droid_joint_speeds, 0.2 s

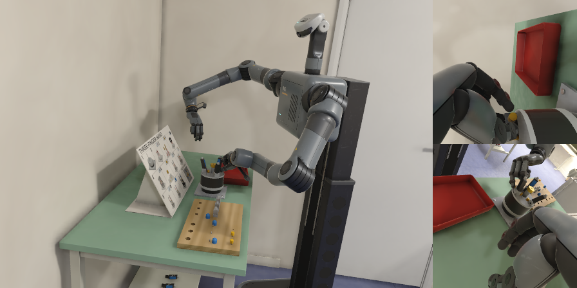R joints 57 93 -82 82 141 -76 -115, 428 -479 170, -1 0 -100, -18 98 0, 36, tips 17 20 123, 26 73 125, 6 73 124, -13 40 66. L joints 30 36 -83 116 21 -16 -40, 346 -159 113, 54 -54 -65, 57 80 -19, 6, tips 17 -30 123, 25 -62 125, 6 -44 75, -13 -40 66. Torso joints 760. Base. Camera 692 1313 679, -20 -94 -29, -98 18 8

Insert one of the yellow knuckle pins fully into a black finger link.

[0.00, 0.00, 0.00, 0.00, 0.00, 0.00, 0.00, 0.63, 0.000, 0.000, 0.000, 0.000, 0.000, 0.000, 0.000, 0.000, 0.000, 0.000, 0.000, 0.000, -0.04, 0.04, 0.00, 0.04, -0.03, 0.00, -0.01, 0.93, 0.000, 0.000, 0.000, 0.000, 0.000, 0.000, 0.000, 0.000, 0.000, 0.000, 0.000, 0.000, 0.000, 0.000, 0.000, 0.00]
